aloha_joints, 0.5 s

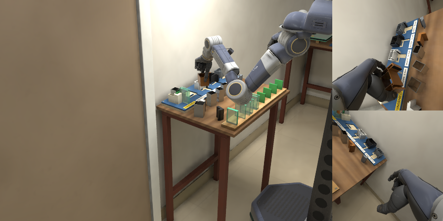R joints 100 90 -101 119 82 -44 6, 389 -341 177, 0 0 -100, 97 26 0, 54, tips 15 -1 124, 15 94 125, 6 43 74, -10 40 66, -21 39 60. L joints 45 49 -60 95 47 -80 -18, 542 186 155, 8 15 -99, -74 67 4, 43, tips 15 -7 125, 16 -85 125, 6 -45 63, -10 -42 56, -22 -42 51. Torso joints 647. Base. Camera -464 1627 880, 59 -66 -46, -76 -65 -3
[0.793, 0.852, -1.043, 1.663, 0.820, -1.397, -0.308, 0.45, 0.015, -0.007, 0.125, 0.016, -0.085, 0.125, 0.006, -0.045, 0.063, -0.010, -0.042, 0.056, -0.022, -0.042, 0.051, 1.744, 1.574, -1.755, 2.075, 1.423, -0.765, 0.103, 0.56, 0.015, -0.001, 0.124, 0.015, 0.094, 0.125, 0.006, 0.043, 0.074, -0.010, 0.040, 0.066, -0.021, 0.039, 0.060, 0.647, 0.000, 0.000, 0.000]

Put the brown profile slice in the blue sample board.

[0.601, 1.023, -0.967, 1.201, 1.141, -1.314, -0.830, 0.29, 0.017, -0.037, 0.121, 0.018, -0.055, 0.120, 0.006, -0.044, 0.064, -0.010, -0.042, 0.056, -0.021, -0.042, 0.051, 1.745, 1.576, -1.752, 2.075, 1.428, -0.767, 0.102, 0.56, 0.015, -0.001, 0.124, 0.015, 0.094, 0.125, 0.006, 0.044, 0.074, -0.010, 0.040, 0.065, -0.022, 0.039, 0.059, 0.646, 0.000, 0.000, 0.000]
